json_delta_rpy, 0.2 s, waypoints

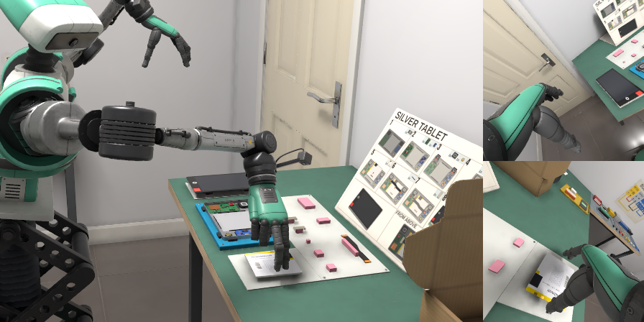R 504 -437 895, 0 0 -100, -6 -100 0, 96, tips 15 -12 123, 24 105 124, 6 106 125, -10 40 66, -21 39 60. L 400 208 1166, 0 0 -100, -100 0 0, 96, tips 15 12 123, 21 -106 124, 4 -106 125, -13 -107 122, -28 -104 102. Base. Camera 83 -1512 1494, 29 90 -33, 96 -29 3

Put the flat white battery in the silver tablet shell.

{"right": {"position": {"x": 0.2, "y": 0.0, "z": -3.9}, "thumb": {"thumb_x": -0.3, "thumb_y": 1.0, "thumb_z": 0.5}, "index": {"index_x": 0.0, "index_y": -1.6, "index_z": 0.5}, "middle": {"middle_x": 0.1, "middle_y": -1.3, "middle_z": 0.5}, "ring": {"ring_x": 0.0, "ring_y": 0.1, "ring_z": 0.0}, "little": {"little_x": -0.2, "little_y": 0.4, "little_z": -0.3}}, "left": {"position": {"x": -0.1, "y": 0.1, "z": 0.0}}, "base": {"forward": 0.1, "left": 0.0, "turn_left": 0.0}}
